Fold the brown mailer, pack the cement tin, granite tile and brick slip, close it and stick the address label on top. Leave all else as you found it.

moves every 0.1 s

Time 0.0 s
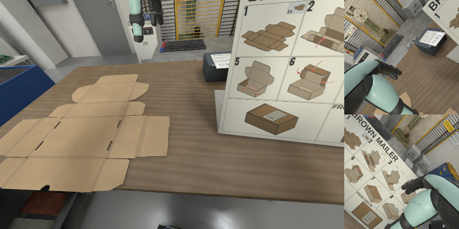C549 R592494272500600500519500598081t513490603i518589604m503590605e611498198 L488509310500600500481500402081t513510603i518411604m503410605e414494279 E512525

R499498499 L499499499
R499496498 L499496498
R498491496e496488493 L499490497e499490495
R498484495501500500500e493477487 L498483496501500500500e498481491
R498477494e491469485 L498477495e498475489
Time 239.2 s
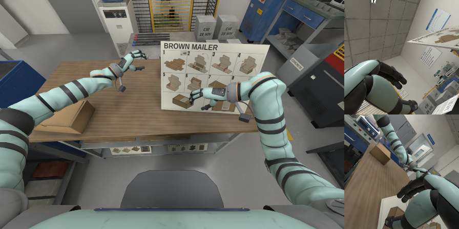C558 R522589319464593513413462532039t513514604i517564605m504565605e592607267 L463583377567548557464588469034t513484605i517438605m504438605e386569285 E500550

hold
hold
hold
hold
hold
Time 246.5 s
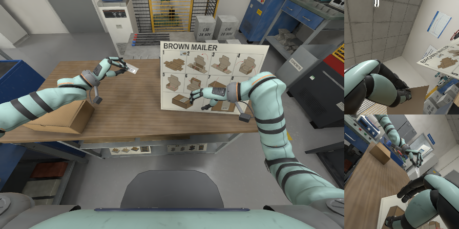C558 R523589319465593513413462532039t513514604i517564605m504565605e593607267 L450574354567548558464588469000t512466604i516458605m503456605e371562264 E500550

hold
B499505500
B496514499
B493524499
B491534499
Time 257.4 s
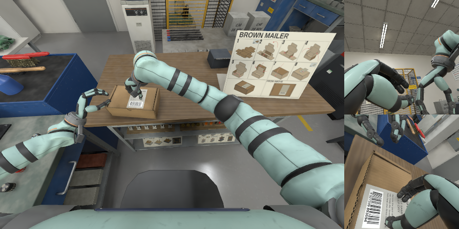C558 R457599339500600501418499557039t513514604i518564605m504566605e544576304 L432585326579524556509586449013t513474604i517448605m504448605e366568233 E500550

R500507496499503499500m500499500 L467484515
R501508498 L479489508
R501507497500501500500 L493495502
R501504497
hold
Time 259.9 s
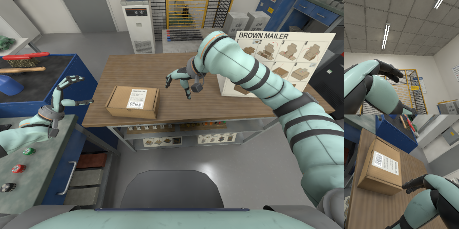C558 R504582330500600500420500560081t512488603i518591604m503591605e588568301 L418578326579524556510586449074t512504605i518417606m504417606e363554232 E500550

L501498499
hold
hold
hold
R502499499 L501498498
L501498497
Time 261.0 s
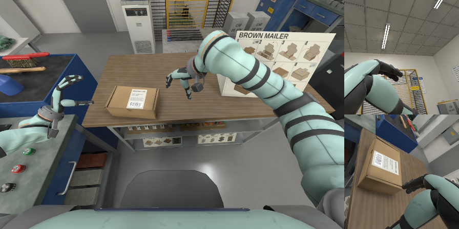C558 R504582330500600500420500560081t512488602i518591604m503591605e588568301 L418578326579524556510586449079t512506604i518416605m504415606e363553232 E500550

hold
hold
hold
hold
hold
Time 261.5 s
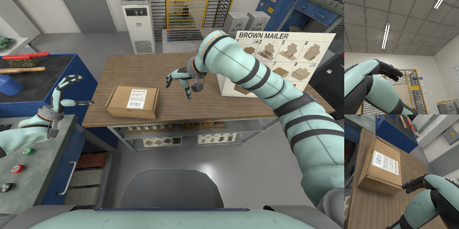C558 R504582330500600500420500560081t512488602i518591604m503591605e588568301 L418578326579524556510586449079t512506604i518416605m504415606e363553232 E500550

done
